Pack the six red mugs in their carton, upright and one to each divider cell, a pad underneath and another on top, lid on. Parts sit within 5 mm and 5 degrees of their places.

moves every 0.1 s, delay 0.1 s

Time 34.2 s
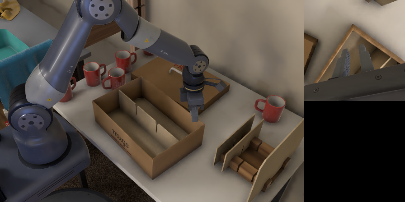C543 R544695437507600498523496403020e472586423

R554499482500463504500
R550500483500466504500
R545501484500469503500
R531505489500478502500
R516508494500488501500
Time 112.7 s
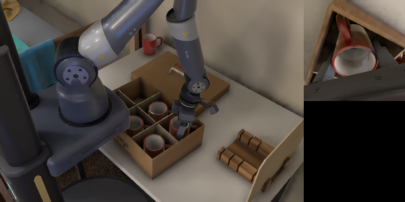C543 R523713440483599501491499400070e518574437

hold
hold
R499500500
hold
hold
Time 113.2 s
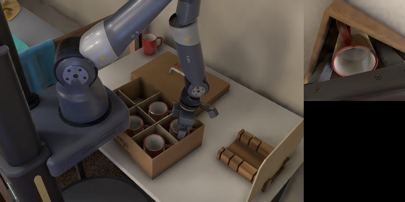C543 R523715440483599501491499400083e519575437

hold
R500488500
R500475500
R500460500
R499450503500499499503
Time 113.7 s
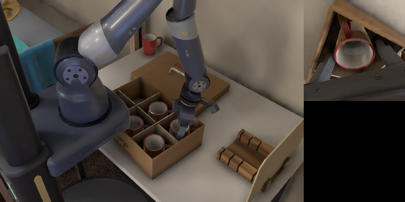C543 R524705440483599501491499400083e512566436

R496454517500498499500
R493466533500496499500
R491484549500495499500
R489498559500494499500
R488504563501493498500
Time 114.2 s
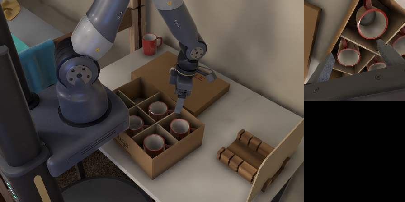C543 R519691463486599499500499400086e496556447

R488505564501493498500
R488505563501494498500
R488506564501494498500
R488506565501493498500
R488506565502493498500
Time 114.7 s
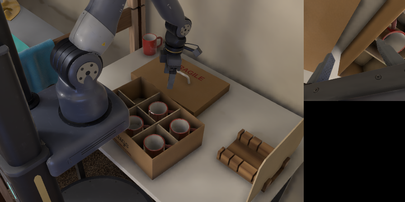C543 R512694498491600498513499401086e490561468

R488505564502494498500
R489505564501494499500
R489506565501493499500
R489506563501493498500
R488505564502493498500
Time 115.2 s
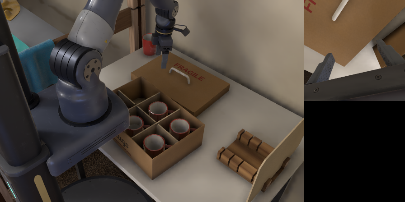C543 R506696533494600498525499403086e484571487

R488505563502493498500
R488505563501493498500
R489505563501494498500
R489505563501494498500
R489505561501493498500
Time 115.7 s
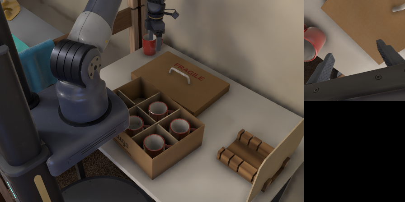C543 R499699568498600498537499407086e477589503

R489505559502493498500
R491505552502495498500
R494508537501496499500
R496511520
R499507508501499499500
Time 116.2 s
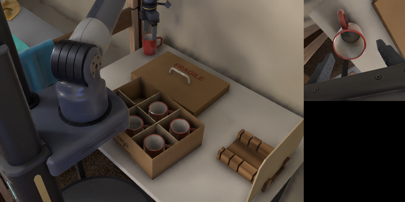C543 R495703588500600499543499410086e473613513

hold
R500499499501500500500
hold
R501500499
R501505500501501500500
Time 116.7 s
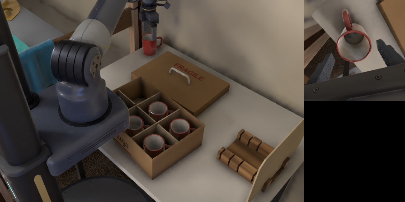C543 R495704588501600500544499410086e473614514

R501512499501502500500
R501519499
R500522499501501500500
R500520499
R500514499
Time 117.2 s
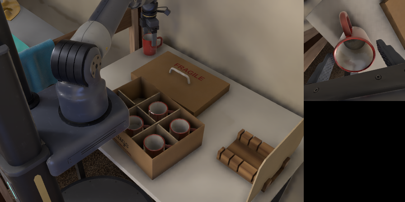C543 R496714589501600501542500409086e474620514

R500507498
hold
hold
R500499499500500500460
R500499499500500500460
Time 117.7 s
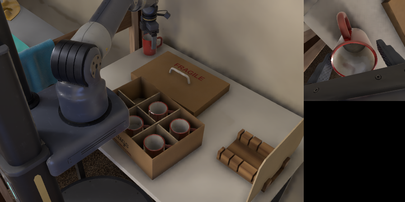C543 R496716589501600501542501409082e474622515

R500500499500500500460
R500499499500500500460
R500499499500500500490
R500499499500500501490
R500499499500500501490
